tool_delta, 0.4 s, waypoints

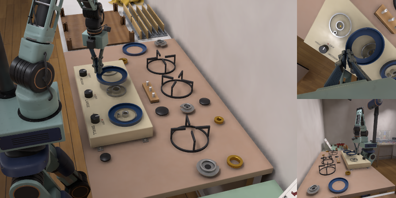R -224 836 1387, 0 100 1, 94 0 -34, 3. Base. Camera 966, 0 59 81, 100 0 0

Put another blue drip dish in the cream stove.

R463537520499499508497 B500500500
